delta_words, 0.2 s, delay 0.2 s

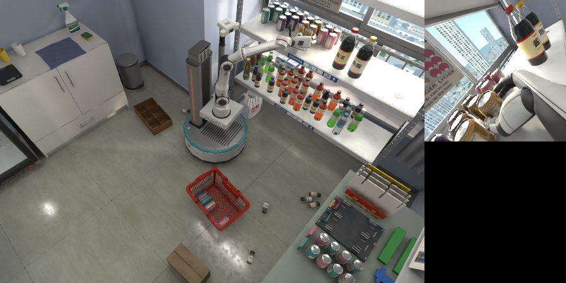R 719 1171 1844, 42 27 87, 90 1 -44, 60, tips 21 26 177, 33 107 178, 9 107 178, -14 61 79, -31 60 72. Base. Camera 2333, 0 81 59, 100 -1 0

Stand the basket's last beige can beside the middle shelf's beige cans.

R right 3 down 1 away 11 tipaway 1 ccw 14 close 14t504532493i499484497m499484496r500500500l501500500 B500500500
